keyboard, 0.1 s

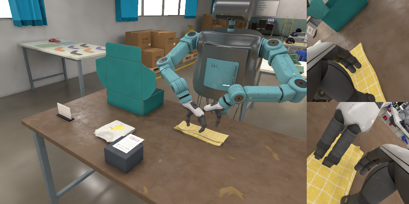R 228 546 906, 0 100 0, 76 0 -65, 59, tips 15 10 124, 21 84 125, 4 84 126. L 311 546 948, 0 100 0, 89 0 -45, 60, tips 15 -10 124, 21 -84 126, 4 -84 125. Base. Camera 1395, 1 42 91, 100 -3 0

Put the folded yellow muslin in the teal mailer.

R> d6 f6 s3 q2 L> a5 f6 w4 e2
